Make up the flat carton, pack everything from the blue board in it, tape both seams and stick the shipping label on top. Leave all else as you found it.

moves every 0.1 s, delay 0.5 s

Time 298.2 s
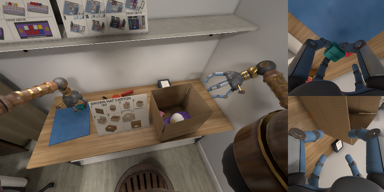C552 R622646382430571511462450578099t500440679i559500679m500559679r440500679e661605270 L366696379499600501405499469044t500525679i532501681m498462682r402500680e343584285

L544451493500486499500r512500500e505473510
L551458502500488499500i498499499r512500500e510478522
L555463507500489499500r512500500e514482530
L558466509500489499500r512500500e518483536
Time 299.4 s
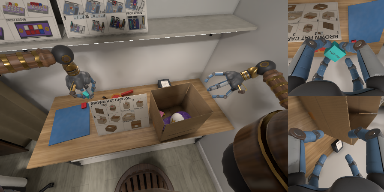C552 R622646383430571511462450578099t500440679i559500679m500559679r440500679e661605271 L414636367497600504440501420044t500527680i532501680m499463681r445500679e345547290

L565501501r513500500e547505539
L565501500500499500500e549508537
L566501500500499499500t500492496i492499496m501512495r505500496e552507534
L566500501501499499500t500488494i486499494m500518492r510500493e556505531
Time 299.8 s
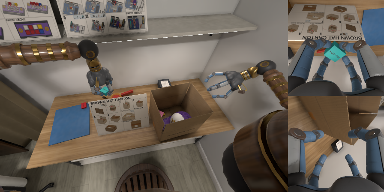C552 R622646383430571511462450578099t500440679i559500679m500559679r440500679e660604271 L444633368497600504444501417044t500527680i532501680m499463681r459500679e360544308

L565500501t500486493i482499492m500522490r514500491e557505527
L565501500501499499500t500487494r514500493e560507524
L565501500m501521491e561507520
L565500500501499499500e561507516
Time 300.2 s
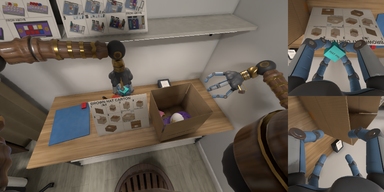C552 R622646382430571511462450578099t500440679i559500679m500559679r440500679e660605270 L473634368496600503446501416044t500527680i533501680m500463681r469500681e380546326

L564504500501499499500e561509512
L555519501501499499500
L542536501
L521552500e526532503
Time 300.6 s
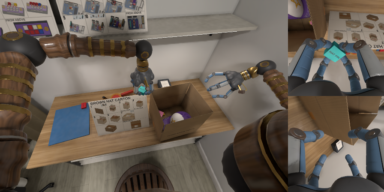C552 R622646382430571511462451578099t500440679i559500679m500559679r440500679e660604270 L503635369496600503447501415042t500525679i532501679m499464680r469500678e406548337

L504562499e513534502
L497566499e507539500
L497566499e509540499
L497566499e509540497
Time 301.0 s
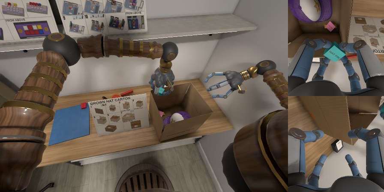C552 R621646382430571511462450578099t500440679i559500679m500559679r440500679e660604270 L530639369496600503449501414042t500525679i532501679m499464680r469500679e432552343

L498562499e511539496
L498550500e508532495
L497539499e508524496
L497527499e505518496
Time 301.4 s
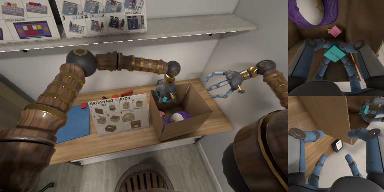C552 R621646382430571511462450578099t500440679i559500679m500559679r440500679e660605270 L537665369496600503449501414042t500525679i532501679m499464680r469500679e440568343

L498519500e505514497
L498516499
L498514499
L499513499
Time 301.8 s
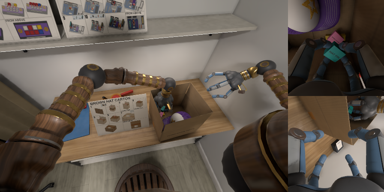C552 R621646382430571511462450578099t500440679i559500679m500559679r440500679e660604270 L537691369496600503449501414042t500525679i532501679m499464680r469500678e444583342

L499512499
L499506499
hold
L499499498
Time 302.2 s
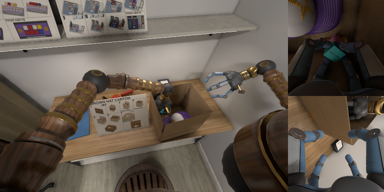C552 R621646382430571511462450578099t500440679i559500679m500559679r440500679e660604270 L536701369497600504449502414042t500525679i532501679m499464680r469500678e446588340

hold
Lt501491496i487499495m501516494r510500496
Lt500497499i496500499m500506499r503500499
Lt500501500i501500500m500499500r499500500
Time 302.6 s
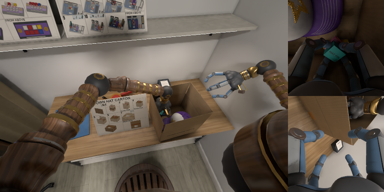C552 R621646382430571511462450578099t500440679i559500679m500559679r440500679e660604270 L536707369497600504449502414042t500525679i532501679m499464680r469500679e447592339

Lt500501500r499500500
Lt500502499i502500499m500499499r499500499
L499499499t500502499i502500499m500498499r498500499
Lt500507499i505500499m500495499r494500499
Lt500513500i510500500m501492499r489500500
Lt500516500i514499501m501489499r485500501
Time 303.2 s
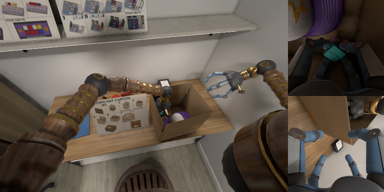C552 R621646382430571511462450578099t500440679i559500679m500559679r440500679e660604270 L536707369497600504449502414045t500527680i533501680m499462681r468500679e447592340

Lt500516500i515499501m501488499r484500501
Li509499500m500493500r491500501
Li503500500m500498500r497500500
Lt500501500r501500500
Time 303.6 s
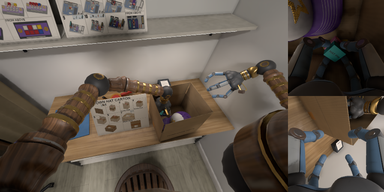C552 R621646382430571511462450578099t500440679i559500679m500559679r440500679e660604270 L536707369497600504449502414054t500532679i537501678m499459680r464500678e447592340

Li499500500
L499497499
L499487499m500501500
L499473499e499484504
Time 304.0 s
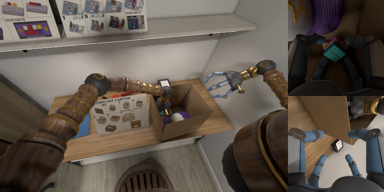C552 R621646382430571511462450578099t500440679i559500679m500559679r440500679e660604270 L536707369497600504449502414083t500551679i552500679m500448679r448500679e447592340

L499457499e497473506
L500445499e495468506
L500437499e493467505
L499433499e493466504
L499432499e496465503
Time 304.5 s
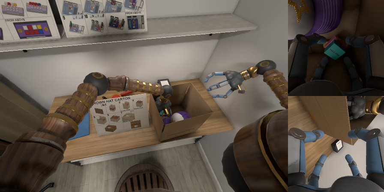C552 R621646382430571511462450578099t500440679i559500679m500559679r440500679e660604270 L536703369497600504449502414082t500551679i551500679m500449679r449500679e446591340

L499432499e496464502
L496432498e496463500
L489435498e491466499
L470449498e474474497
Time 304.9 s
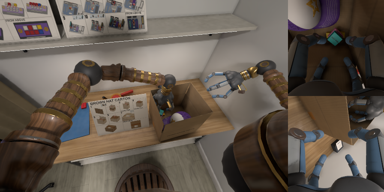C552 R621646382430571511462450578099t500440679i559500679m500559679r440500679e660605270 L536679369497600505449503414082t500551679i551500679m500449679r450500679e442577343

L451464498e457479494
L437481497499501500500e447487491
L432492497499502500500e444494488
L431497497e443496484
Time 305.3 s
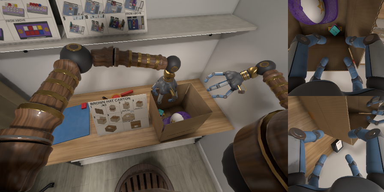C552 R621647382430571511462450578099t500440679i559500679m500559679r440500679e660605270 L535650369497600505448503414082t500551679i551500679m500449679r450500679e437560343

L432498497499501501500e446496481
L432498497499501501500e448497478
L432498497499501501500e447498474
L431498497499501501500e449498471
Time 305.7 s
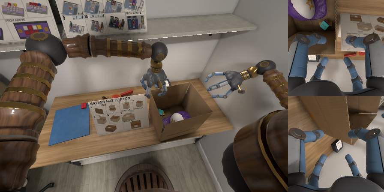C552 R621646382430571511462450578099t500440679i559500679m500559679r440500679e660605270 L513636369498600505448503415082t500551679i551500679m500449679r450500679e418549341

L431498496499501501500e452497468
L432498497499501501500e455498466
L432498497500501501500e458499464
L433498497500501500500e460500462
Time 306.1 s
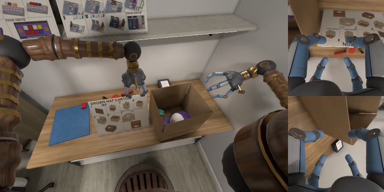C552 R622646382430571511462450578099t500440679i559500679m500559679r440500679e660605270 L484635369498600505446503416082t500551679i551500679m500449679r450500679e391547332

L433499497499501500500e464501462
L433503496499502501500e468501462
L433507494500504501500e471505462
L435514493500506501500e474508463
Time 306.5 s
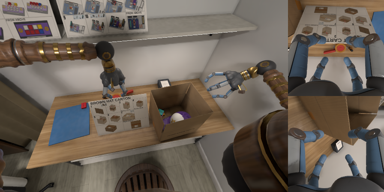C552 R622646382430571511462450578099t500440679i559500679m500559679r440500679e660605270 L454634368498600504444502417082t500551679i551500679m500449679r450500679e368546317

L437521491499507501500e477512465
L439527489499508500500e480516467
L441530488499509500500e482518468
L441530488500510501500e485518470
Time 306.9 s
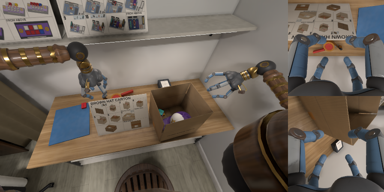C552 R622646382430571511462450578099t500440679i559500679m500559679r440500679e661605271 L425636368498600504442502419082t500551679i551500679m500449679r450500679e351546299

L443531490500510501500e488517474
L446535499499511501500e493521485
L453541511499512500500e499527501
Re500499503 L467544527500513500500e507530520
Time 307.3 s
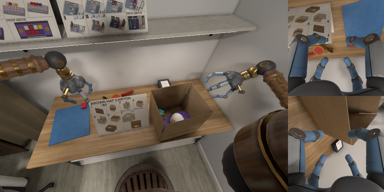C552 R622646383430571511462450578099t500440679i559500679m500559679r440500679e661605271 L397646364499600503432501427082t500551679i551500679m500449679r450500679e339551281

L479545540500513501500e515531535
L487545546500513501500e522534545
L491544547500513501500e527534547
L492541545501512501500e530533545
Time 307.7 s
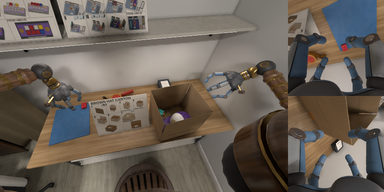C552 R622646383430571511462450578099t500440679i559500679m500559679r440500679e661605271 L373661364499600502421500439082t500551679i551500679m500449679r450500679e334560270

L493537541501511501500e532529541
L495528531501509501500
L497519522501506501500
L499508512
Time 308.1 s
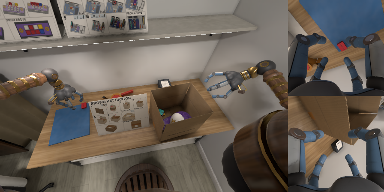C552 R622646383430571511462451578099t500440679i559500679m500559679r440500679e661604271 L364682381501600500410501457082t500551679i551500679m500449679r450500679e339574282

hold
L501499500502500501500
hold
hold
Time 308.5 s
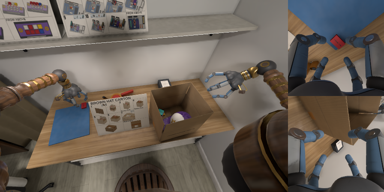C552 R622646382430571511462450578099t500440679i559500679m500559679r440500679e661604270 L360697396501600498404501471082t500551679i551500679m500449679r450500679e352586299

hold
hold
L500509499
L500519499500499500500
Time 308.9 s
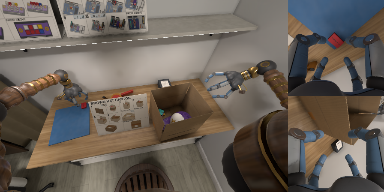C552 R622646382430571511462450578099t500440679i559500679m500559679r440500679e661604270 L360698399500600500404500473082t500551679i551500679m500449679r450500679e355588301

L500525499
L499526499500499500500
L499524498e513515508
L499521499e513512509
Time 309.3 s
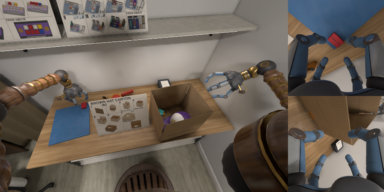C552 R622646382430571511462450578099t500440679i559500679m500559679r440500679e661604270 L360698399500600500404500473082t500551679i551500679m500449679r450500679e355588301

L499518499
L500517498
L500509499
L499502499
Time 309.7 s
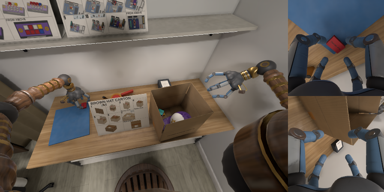C552 R622646382430571511462450578099t500440679i559500679m500559679r440500679e661604270 L360710399501600499404500471082t500551679i551500679m500449679r450500679e359596303

hold
hold
Lt500497500i497500500m500503500r503500500
Lt500491500i491500500m500509500r509500500
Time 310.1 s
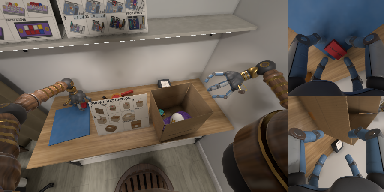C552 R622646382430571511462450578099t500440679i559500679m500559679r440500679e661604270 L361718399500600500404500471082t500551679i551500679m500449679r450500679e363601305

Lt500488500i487500500m500512500r512500500
Lt500488500i487500500m500513500r513500500
Lt500488500i487500500m500513500r513500500
Lt500488500m500513500r513500500
Lt500487500i500500499m500513500r500500499
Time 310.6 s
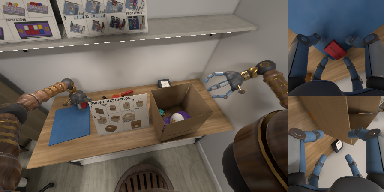C552 R622646382430571511462450578099t500440679i559500679m500559679r440500679e661604270 L360718399500600500404500471078t500549679i549500679m500451679r451500679e363601305

Lt500487500m500514500
Lt500498498i488500496m500505497r512500496
Lt500495495i482500494m500511493r519500494
Lt500491493i478500492m500517489r523500492
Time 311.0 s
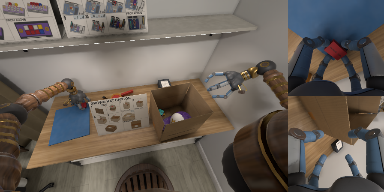C552 R622646382430571511462450578099t500440679i559500679m500559679r440500679e661604270 L360718399500600500404500471047t500533679i538500681m500466679r463500681e363601305

Lt500490494
Lr521499492
hold
hold
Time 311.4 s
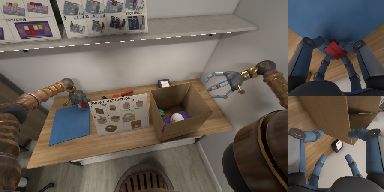C552 R622646383430571511462450578099t500440679i559500679m500559679r440500679e661604271 L360718399500600500404500471038t500528680i538500680m500470681r463500680e362601305

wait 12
Li480499493m499517491
L500499498
L500488498
L500474498
L500457495500499500500e484475494
L501447490500497500500e478465487
L504446478500494500500e473465478
L507451465500491499500e470468468
L507454457500489499500t500490495r520498493e471468464
